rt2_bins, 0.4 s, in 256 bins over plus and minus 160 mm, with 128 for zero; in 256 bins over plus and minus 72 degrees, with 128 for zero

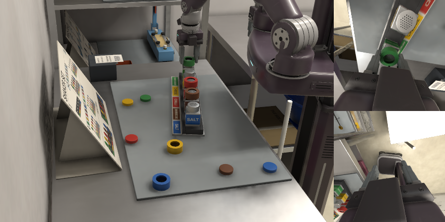R 56 -461 146, 1 1 -100, -96 -29 -1, 66. L 359 -203 116, 0 -1 -100, 96 28 -1, 49. Base. Camera 361 1371 796, 4 -86 -51, -100 -7 2

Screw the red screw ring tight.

0 128 128 128 128 128 128 77 128 128 127 128 128 87 149 128 128 128
